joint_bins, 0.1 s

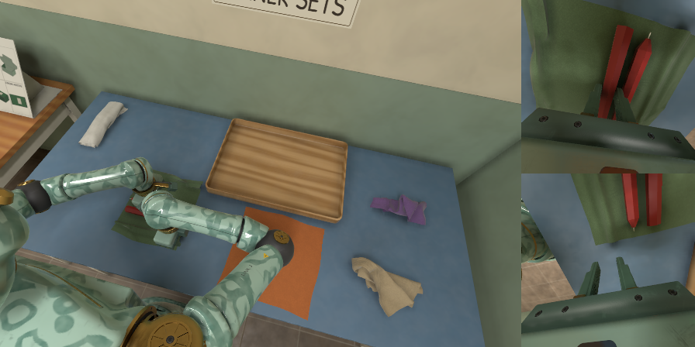R joints 68 28 -79 128 110 -128 49, 337 -79 82, 1 0 -100, 100 0 1, 30. L joints 57 18 -66 100 97 -128 25, 439 54 30, 1 -1 -100, -100 -1 -1, 24. Torso joints 287. Base. Camera 136 -342 874, 53 8 -85, 24 -97 5

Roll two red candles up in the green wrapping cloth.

128 128 128 128 128 128 128 70 128 128 128 128 128 128 128 48 128 128 128 128
